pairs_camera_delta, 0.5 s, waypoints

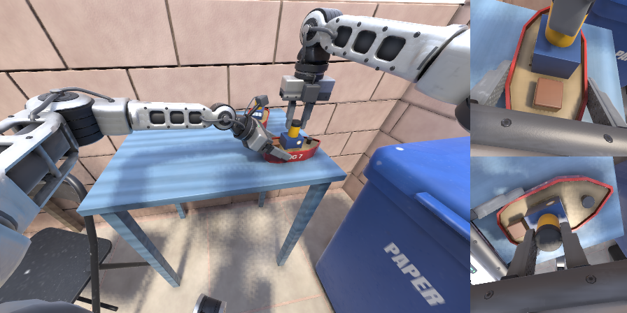R 172 -93 445, 0 78 63, 100 1 -1, 30. L 138 -31 488, 83 34 45, 16 62 -76, 88. Base. Head 15 39. Camera 315, 0 -78 -63

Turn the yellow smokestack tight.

R: position x=+0 y=-1 z=+0 rotation rx=+0.0 ry=+49.7 rz=+40.5 grip=-3 | L: position x=+1 y=+0 z=-1 rotation rx=-0.2 ry=+0.2 rz=+0.0 grip=-6 | base forward=+0 left=+0 turn_left=+0.0
